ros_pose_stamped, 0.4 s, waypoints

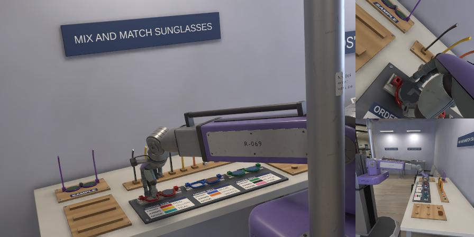R 656 248 35, 1 0 -100, 100 2 1, 35, tips 15 20 122, 24 71 123, 6 69 123, -8 28 64, -17 31 57. Base. Camera -443 560 534, 91 -36 -22, -39 -92 -10
pose: {position: {x: 0.6562, y: 0.2476, z: 0.0349}, orientation: {x: 0.701, y: 0.713, z: 0.005, w: 0.002}}
gripper: {position: 0.0351}
thumb: {thumb_x: 0.0147, thumb_y: 0.0200, thumb_z: 0.1218}
index: {index_x: 0.0238, index_y: 0.0708, index_z: 0.1234}
middle: {middle_x: 0.0060, middle_y: 0.0694, middle_z: 0.1228}
ring: {ring_x: -0.0076, ring_y: 0.0283, ring_z: 0.0642}
little: {little_x: -0.0167, little_y: 0.0306, little_z: 0.0565}
base: {forward: 0.0000, left: 0.0000, turn_left: 0.000}

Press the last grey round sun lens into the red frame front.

pose: {position: {x: 0.6566, y: 0.2456, z: 0.0273}, orientation: {x: 0.701, y: 0.713, z: 0.008, w: -0.004}}
gripper: {position: 0.0200}
thumb: {thumb_x: 0.0159, thumb_y: 0.0351, thumb_z: 0.1185}
index: {index_x: 0.0227, index_y: 0.0621, index_z: 0.1221}
middle: {middle_x: 0.0061, middle_y: 0.0626, middle_z: 0.1212}
ring: {ring_x: -0.0078, ring_y: 0.0284, ring_z: 0.0625}
little: {little_x: -0.0160, little_y: 0.0307, little_z: 0.0573}
